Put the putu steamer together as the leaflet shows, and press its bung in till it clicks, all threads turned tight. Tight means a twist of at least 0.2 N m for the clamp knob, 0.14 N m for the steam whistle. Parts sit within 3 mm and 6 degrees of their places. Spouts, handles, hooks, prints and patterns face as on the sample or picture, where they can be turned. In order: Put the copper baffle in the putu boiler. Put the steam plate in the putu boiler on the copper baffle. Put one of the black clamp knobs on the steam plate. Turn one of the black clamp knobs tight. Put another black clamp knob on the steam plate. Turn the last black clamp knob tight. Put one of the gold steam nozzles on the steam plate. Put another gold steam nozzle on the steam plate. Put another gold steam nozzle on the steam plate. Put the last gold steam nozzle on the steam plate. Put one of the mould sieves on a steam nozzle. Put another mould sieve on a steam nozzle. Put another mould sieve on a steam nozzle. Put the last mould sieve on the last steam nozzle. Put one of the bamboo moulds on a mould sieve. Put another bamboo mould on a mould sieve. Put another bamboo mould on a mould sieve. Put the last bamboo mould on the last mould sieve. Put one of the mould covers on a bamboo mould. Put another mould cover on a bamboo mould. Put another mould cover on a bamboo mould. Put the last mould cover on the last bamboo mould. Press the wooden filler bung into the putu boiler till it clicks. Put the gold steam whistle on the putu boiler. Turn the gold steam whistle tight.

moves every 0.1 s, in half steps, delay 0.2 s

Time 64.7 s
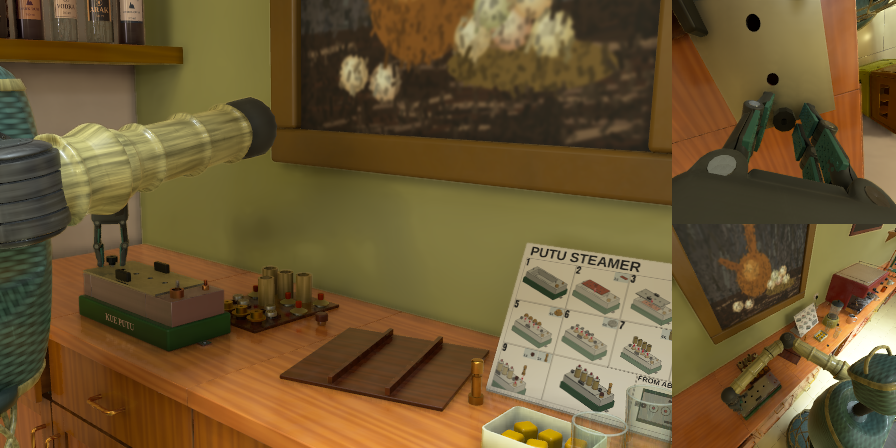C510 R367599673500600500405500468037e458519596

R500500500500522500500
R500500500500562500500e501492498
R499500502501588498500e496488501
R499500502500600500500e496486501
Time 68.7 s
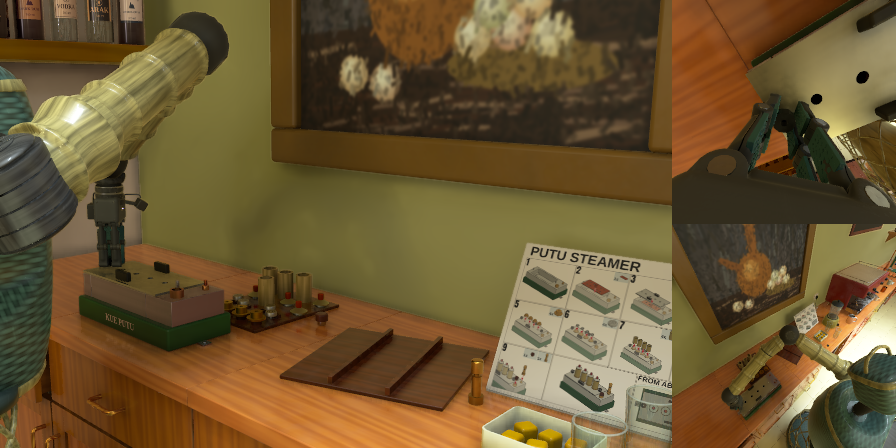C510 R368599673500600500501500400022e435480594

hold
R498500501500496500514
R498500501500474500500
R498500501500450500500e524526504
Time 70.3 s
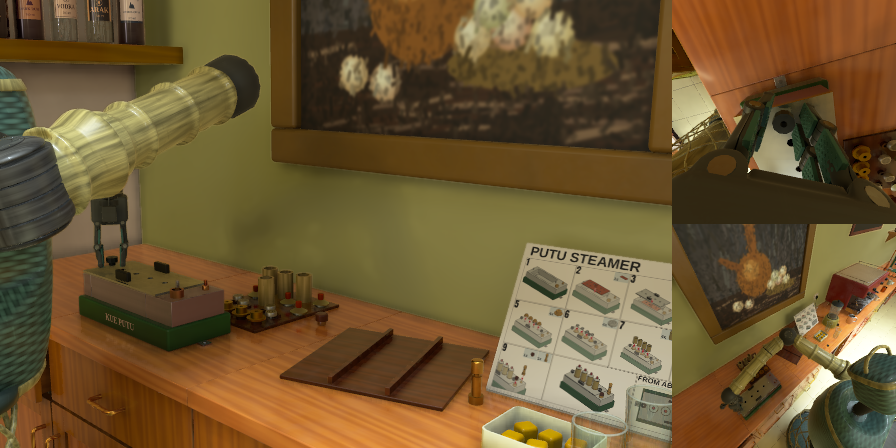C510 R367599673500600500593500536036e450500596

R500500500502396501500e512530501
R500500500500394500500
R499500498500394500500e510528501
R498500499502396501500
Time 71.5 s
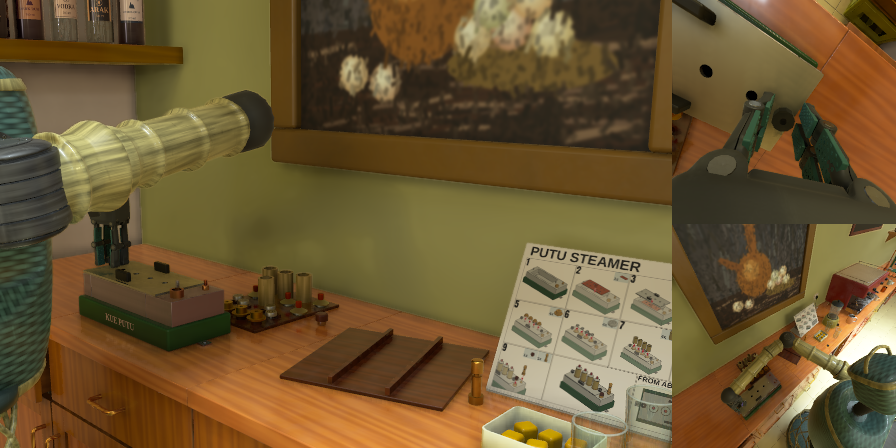C510 R367599673500600500408500539036e457516596

R498500499500402500500e504516499
R498500499500418500500
R500500500500440500482
R500498500500486500500e502504499
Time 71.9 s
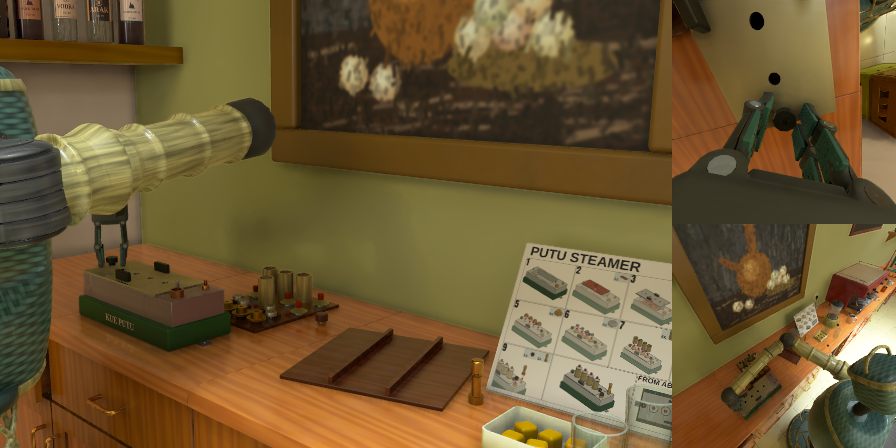C510 R367599673500600500406500465036e457519596

R501500498500532500500
R500500500500568500500e501490498
R499500502500590500500e498488499
R499500502500600500500e496486501
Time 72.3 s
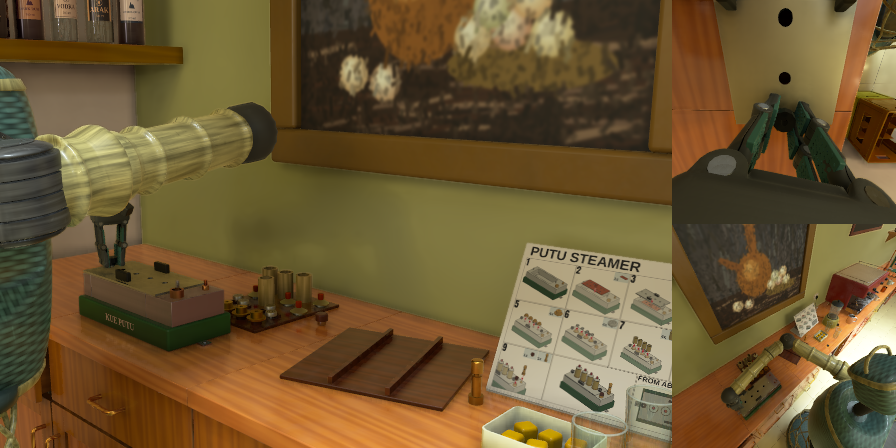C510 R367599673500600500412500452022e458520596

R499500502500602500500e496486501
R499500502500602500500
R499500502498602499500e494482500
R498500501498602499500e496490501
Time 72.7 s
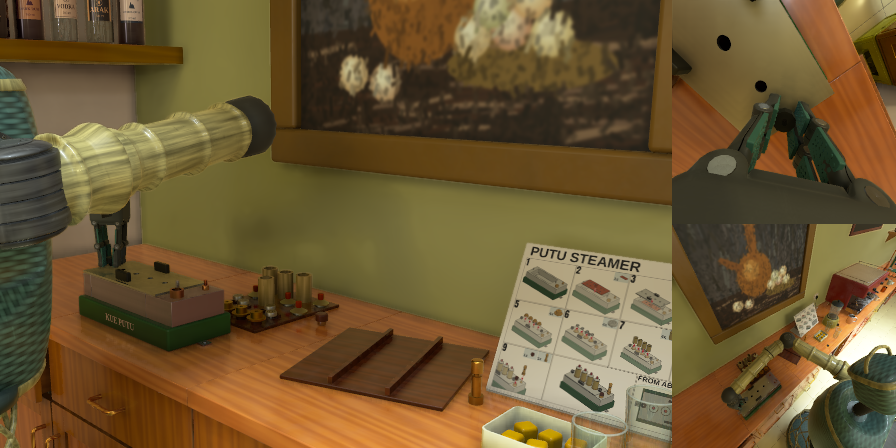C510 R367599673500600500402500521022e457517596

R498500501500602500500
R498500501500606500500e491478502
R498500501498606499500e491484502
R498500501498606499500e489478501
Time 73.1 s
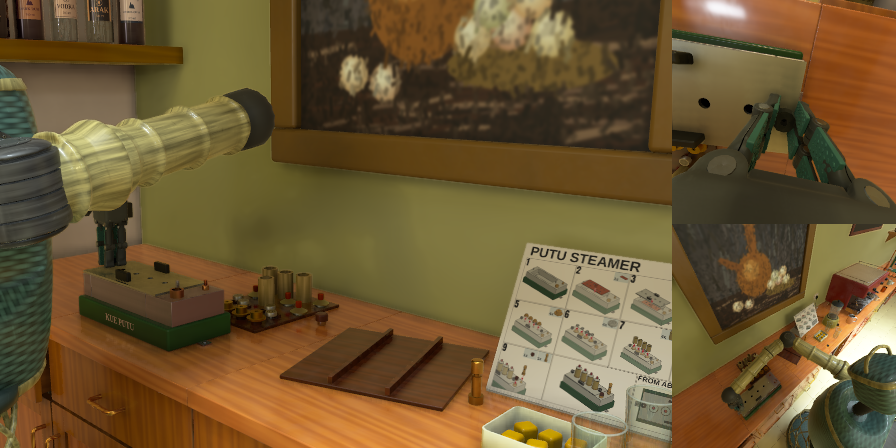C510 R368599673500600500444500583022e456513596

R498500501500606500500e489476501
R498500501500606500500e489476501
R497500503498606499500e485474502
R497500503498602499500e485476502
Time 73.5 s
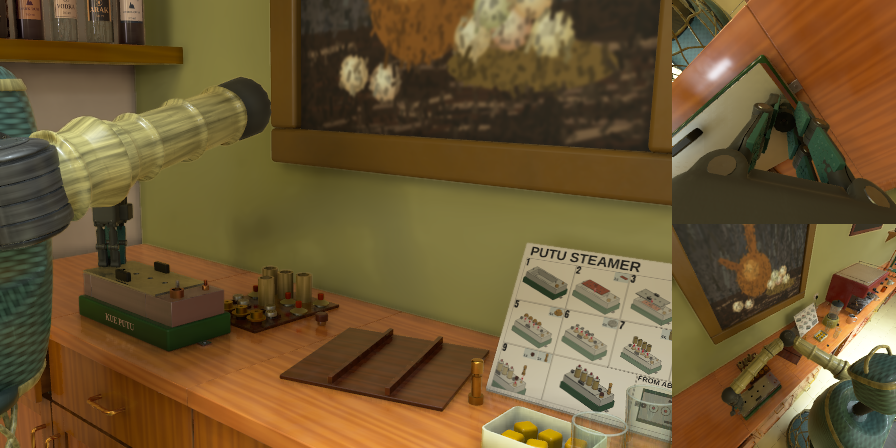C510 R368599673500600500520500598022e454508596

R497500503500580500500
R497500503500552500500
R497500503500538500500e494490500
R497500503500536500500
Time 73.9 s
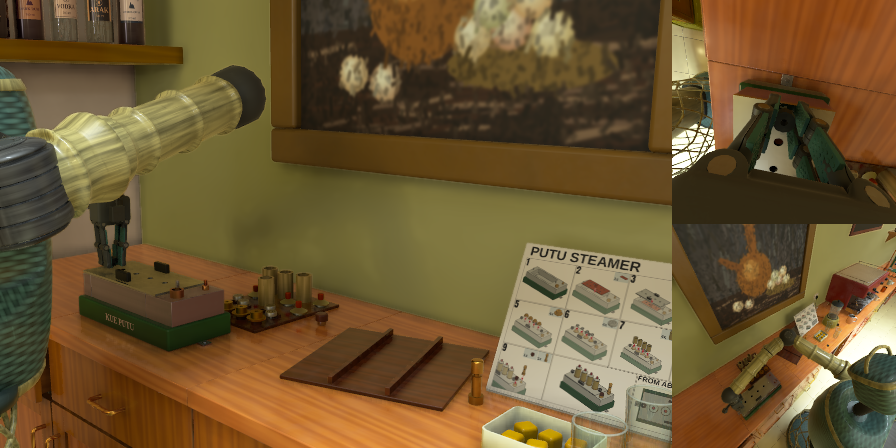C510 R368599672500600500579500561022e452503596

R497500503500536500500e494490500
R497500503500536500500
R497500503500554500500e492486500
R497500503500582500500e487480501
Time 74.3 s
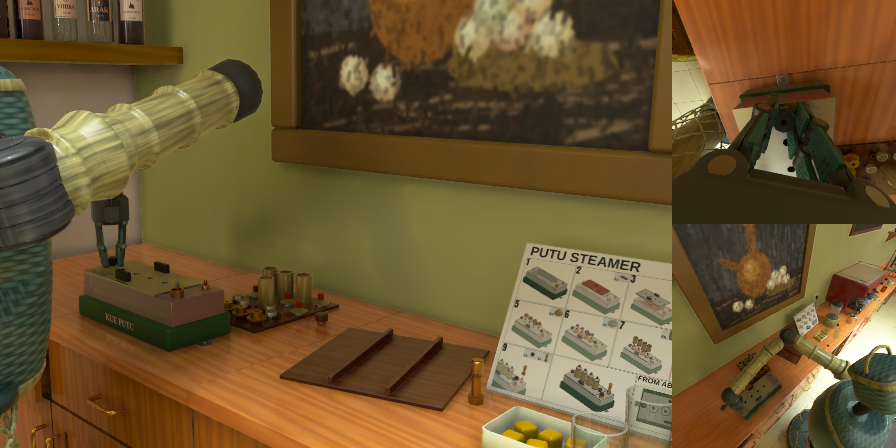C510 R367599672500600500593500537022e451501596

R497500503500600500500e482470499
R497500503500604500500e477466500
R497500503501606498500e475464499
R499500504501606498500
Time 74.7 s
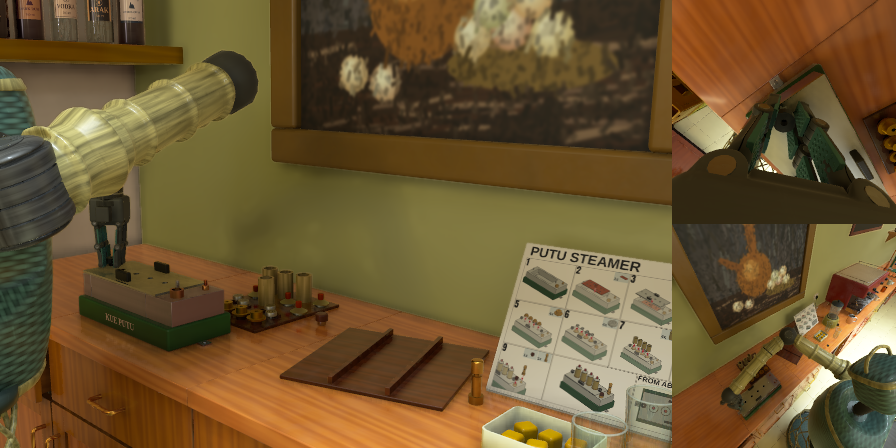C510 R367599672500600500598500483022e448496596

R499500504498608499500e467460499
R499500504498610499500e465460499
R498500501501602498500e463460498
R498500501501580498500
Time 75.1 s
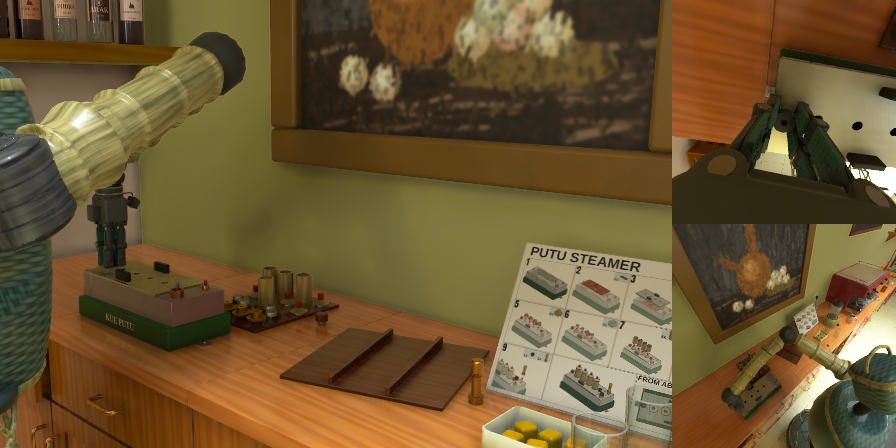C510 R367599673500600500556500417022e442488595

R498500501500556500500
R498500501500528500500
hold
hold
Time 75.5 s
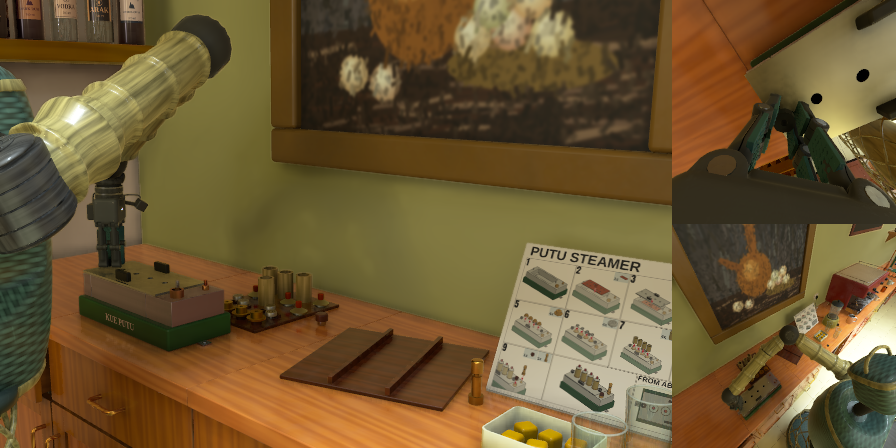C510 R367599673500600500499500400022e436481595

R500500500
hold
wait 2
R500500500500496500515
R498500501500476500500
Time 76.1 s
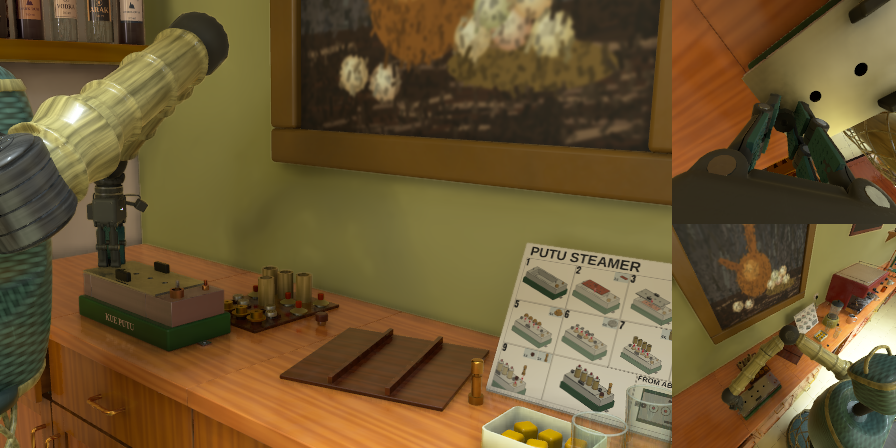C510 R367599673500600500496500400022e436480594

R498500501500452500500e515522504
R499502502500424500500e528534504
R500500500500402500500e534542503
R500500500500396500500e534544503
